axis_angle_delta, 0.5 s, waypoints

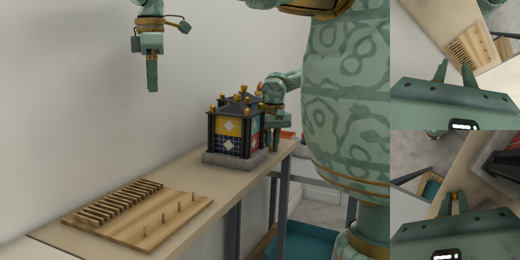R 482 -139 15, 0 0 -100, 30 95 0, 16. L 396 336 267, -1 0 -100, -93 36 1, 34. Base. Camera -383 701 379, 82 -51 -25, -53 -85 0

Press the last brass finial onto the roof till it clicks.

right position: 0.1 0.0 6.4; rotation: 0.18 -0.98 -0.10 0.2; gripper: 0.0
left position: 0.0 0.0 0.0
base: 0.0 0.0 0.0
